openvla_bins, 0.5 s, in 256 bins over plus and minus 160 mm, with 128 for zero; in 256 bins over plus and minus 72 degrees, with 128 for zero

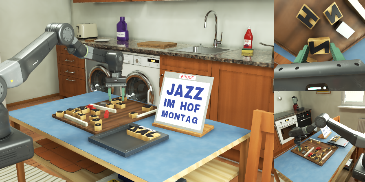R -111 41 1842, 2 97 25, -100 4 -7, 59. Base. Camera 530, -1 -97 -25

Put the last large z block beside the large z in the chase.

128 110 121 128 128 128 126 128 128 128
